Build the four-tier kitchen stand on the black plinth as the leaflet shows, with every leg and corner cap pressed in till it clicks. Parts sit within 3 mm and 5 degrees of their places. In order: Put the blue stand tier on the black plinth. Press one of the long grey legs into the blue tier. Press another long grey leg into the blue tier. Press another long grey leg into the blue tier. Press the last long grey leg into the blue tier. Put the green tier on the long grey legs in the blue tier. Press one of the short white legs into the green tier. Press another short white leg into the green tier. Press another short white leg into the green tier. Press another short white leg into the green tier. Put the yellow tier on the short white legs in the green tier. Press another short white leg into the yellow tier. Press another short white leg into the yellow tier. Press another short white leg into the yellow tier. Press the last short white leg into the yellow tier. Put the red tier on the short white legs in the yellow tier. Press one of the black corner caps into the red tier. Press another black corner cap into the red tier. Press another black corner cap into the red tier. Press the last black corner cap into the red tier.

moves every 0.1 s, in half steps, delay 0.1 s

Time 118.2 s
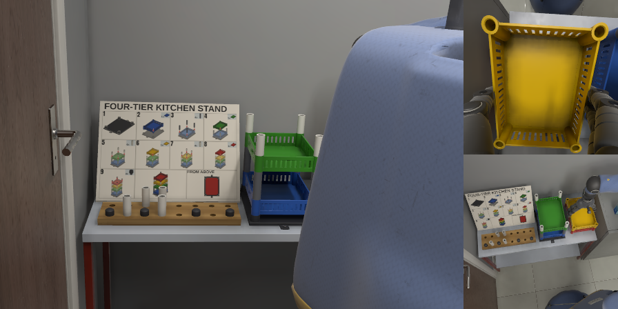C518 R594632626500600500400500490152t500408675i515591677m485592677e693512600

R498402498e509460481
R498384498e509458479
R498378498e507454478
R496378498e501450478
R488376497e491448480
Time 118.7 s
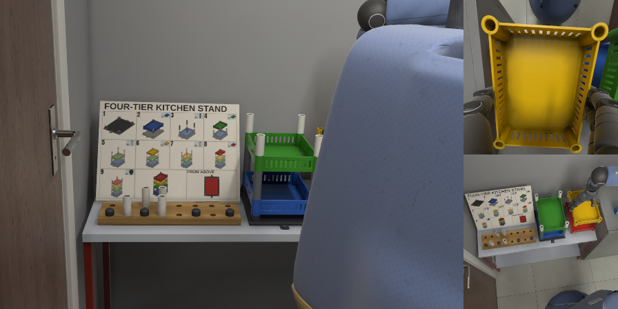C518 R594607625500600501400500490152t500407675i515591677m485592677e696501594

R476382493e479438481
R443404489e445410481
R413428483e413390481
R393456480e400416495
R385476478e401454513
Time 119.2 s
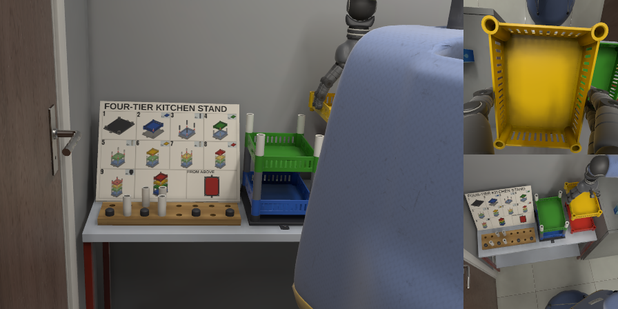C518 R583580623500600500400500490152t500407675i515591677m485592677e684479589

R383492478e401478523
R385496478e401484521
R393502478e407492519
R403504479e417498519
R421510482e435506518
